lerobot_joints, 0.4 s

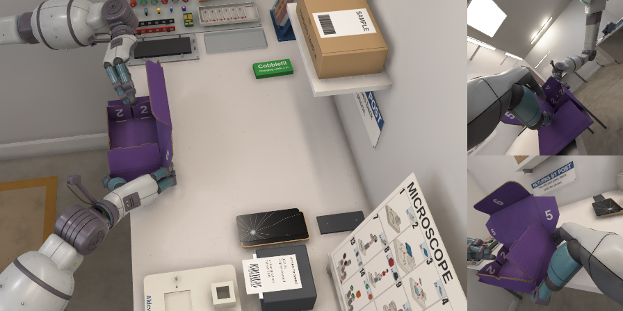R joints 70 39 -42 107 59 -43 60, 778 -11 36, -1 82 -57, 100 4 3, 119, tips 21 -15 149, 29 136 148, 6 129 154. L joints 72 43 -27 83 130 -74 -88, 769 203 77, 19 -72 -67, 16 70 -70, 19, tips 21 -32 153, 22 -89 154, 9 -54 93. Torso joints 327. Base. Camera 893 -789 1132, 9 59 -81, 99 -15 0
{"right_j1.pos": 70.3, "right_j2.pos": 38.6, "right_j3.pos": -41.5, "right_j4.pos": 106.9, "right_j5.pos": 58.6, "right_j6.pos": -43.0, "right_j7.pos": 60.5, "right_grip.pos": 100, "right_thumb_x.pos": 21.2, "right_thumb_y.pos": -15.4, "right_thumb_z.pos": 148.8, "right_index_x.pos": 29.1, "right_index_y.pos": 135.8, "right_index_z.pos": 148.3, "right_middle_x.pos": 6.4, "right_middle_y.pos": 129.3, "right_middle_z.pos": 154.3, "left_j1.pos": 72.0, "left_j2.pos": 43.3, "left_j3.pos": -27.2, "left_j4.pos": 83.4, "left_j5.pos": 130.4, "left_j6.pos": -73.8, "left_j7.pos": -88.2, "left_grip.pos": 16, "left_thumb_x.pos": 20.7, "left_thumb_y.pos": -31.7, "left_thumb_z.pos": 152.5, "left_index_x.pos": 22.1, "left_index_y.pos": -88.8, "left_index_z.pos": 154.5, "left_middle_x.pos": 8.6, "left_middle_y.pos": -54.1, "left_middle_z.pos": 92.9, "t1.pos": 327.1, "forward.pos": 0.0, "left.pos": 0.0, "turn_left.pos": 0.0}

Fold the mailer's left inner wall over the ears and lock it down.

{"right_j1.pos": 70.3, "right_j2.pos": 38.6, "right_j3.pos": -41.6, "right_j4.pos": 106.9, "right_j5.pos": 58.3, "right_j6.pos": -43.3, "right_j7.pos": 60.6, "right_grip.pos": 100, "right_thumb_x.pos": 21.1, "right_thumb_y.pos": -15.4, "right_thumb_z.pos": 148.7, "right_index_x.pos": 28.9, "right_index_y.pos": 138.3, "right_index_z.pos": 147.2, "right_middle_x.pos": 6.4, "right_middle_y.pos": 130.3, "right_middle_z.pos": 154.3, "left_j1.pos": 73.4, "left_j2.pos": 44.2, "left_j3.pos": -26.1, "left_j4.pos": 83.1, "left_j5.pos": 131.0, "left_j6.pos": -75.2, "left_j7.pos": -86.6, "left_grip.pos": 21, "left_thumb_x.pos": 20.2, "left_thumb_y.pos": -26.6, "left_thumb_z.pos": 153.0, "left_index_x.pos": 21.9, "left_index_y.pos": -89.0, "left_index_z.pos": 154.4, "left_middle_x.pos": 8.6, "left_middle_y.pos": -54.2, "left_middle_z.pos": 92.5, "t1.pos": 327.1, "forward.pos": 0.2, "left.pos": 0.0, "turn_left.pos": 0.0}
